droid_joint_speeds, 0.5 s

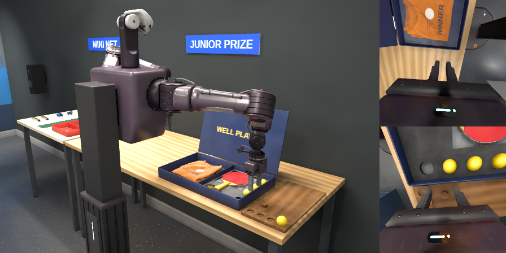R joints 86 70 -112 102 -65 -6 31, 413 -366 889, 0 0 -100, 100 0 0, 55. L joints 125 46 -125 125 -65 16 76, 399 169 1057, 0 -7 -100, -100 -1 0, 16. Torso joints 812. Base. Camera -671 -1018 1500, 69 67 -27, 69 -72 -1

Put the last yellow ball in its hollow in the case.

[-0.01, 0.30, 0.00, -0.02, 0.02, 0.02, -0.33, 0.50, 0.00, 0.00, 0.00, 0.00, 0.00, 0.00, 0.00, 0.86, 0.000, 0.000, 0.000, 0.000]
